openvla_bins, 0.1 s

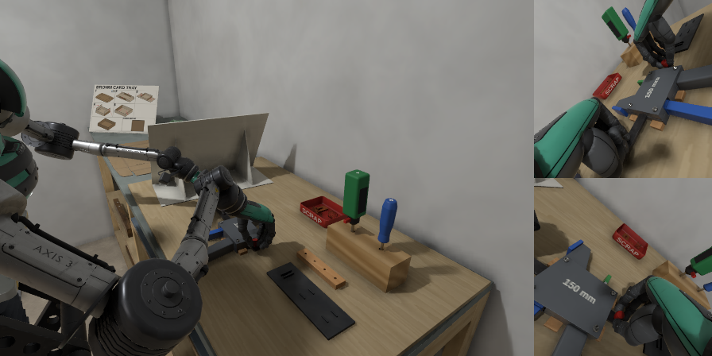R -31 159 783, 0 91 41, 84 -23 49, 6, tips 16 35 124, 22 59 125, 4 53 124, -13 52 122, -27 53 110. L -134 100 936, 27 89 36, -96 21 19, 0, tips 21 -44 80, 17 -51 125, 7 -43 74, -10 -40 66, -23 -38 59. Base. Camera 508, 0 -92 -40

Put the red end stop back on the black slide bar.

128 128 128 128 128 128 0 128 129 128 128 127 128 127 127 128 128 128 128 128 128 128 128 128 128 128 128 128 0 128 128 128 128 128 128 128 128 128 128 128 128 128 128 128 128 128 128
